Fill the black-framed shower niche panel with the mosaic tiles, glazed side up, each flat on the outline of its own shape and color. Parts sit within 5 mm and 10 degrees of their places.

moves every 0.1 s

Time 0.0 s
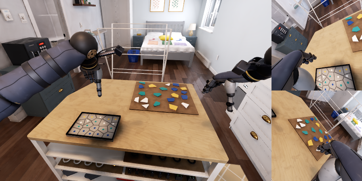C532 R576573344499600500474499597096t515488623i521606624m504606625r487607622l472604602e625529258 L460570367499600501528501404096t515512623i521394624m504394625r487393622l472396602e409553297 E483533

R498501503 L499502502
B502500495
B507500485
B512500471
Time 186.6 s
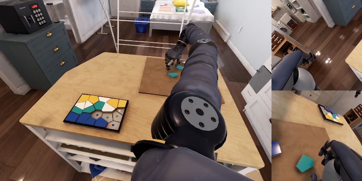C544 R557611409500600500420500440031t515514608i516579609m506544574r490540566l479540559e560557352 L377566299499600500587501450096t515512623i521394624m504394625r487393622l472396602e389549212 E439544

hold
hold
R500502502
hold
hold
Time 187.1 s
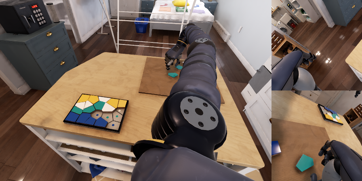C544 R557611409500600500420500440031t515514608i516579609m506544574r490540566l479540559e559557352 L377567299499600500587501450096t515512623i521394624m504394625r487393622l472396602e389549212 E439544

hold
hold
R506511492500501500500
R510520484
R509523487
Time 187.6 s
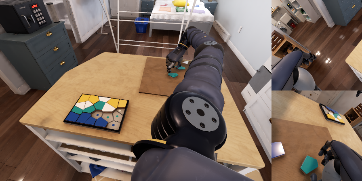C544 R560615406500600500420500441031t515514608i516579609m506544574r490540566l479540559e567559348 L378567299499600500587501450096t515512623i521394624m504394625r487393622l472396602e389549212 E439544

R503522496
R499518501
R498513502
R500507500
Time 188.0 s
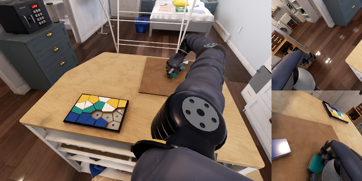C544 R560623404500600500420500440032t515514608i516579609m506544574r490540566l479540559e567560348 L378567299499600500587501450096t515512623i521394624m504394625r487393622l472396602e389549212 E439544

hold
R501502500
R500502501t501504498i501496499
Rt501505498i501495499
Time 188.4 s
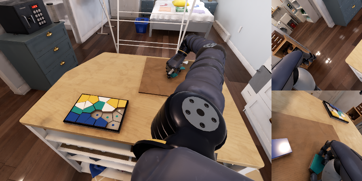C544 R560623405500600500420500441030t516515608i516578608m506544574r490540566l479540559e566560348 L377566299499600500587501450096t515512623i521394624m504394625r487393622l472396602e389549212 E439544

Ri500499500
Rt500501500i500499499
Rt499503500i500495499m500500497r500500497l500500498
Rt500506500i501492498
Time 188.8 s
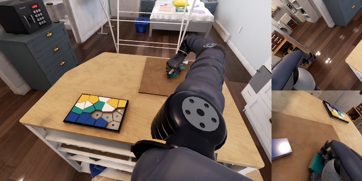C544 R560623404500600500420500441028t516517607i516578608m506544574r490540565l479540559e566560348 L377566299499600500587501450096t515512623i521394624m504394625r487393622l472396602e389549212 E439544

Rm500500497r500500497l501500497
Rt501509497i501491497m500500497r500500497
Rt501509497m500500497l501501498
Rm500500497r500500497l500501498
